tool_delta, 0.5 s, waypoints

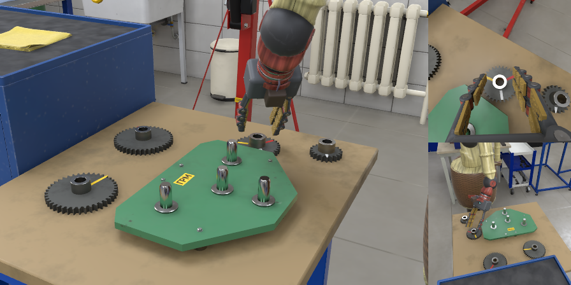R 91 416 970, -8 81 58, 99 0 14, 56. Camera 480, 0 43 90, 100 0 0

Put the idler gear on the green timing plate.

R487500517500500500500
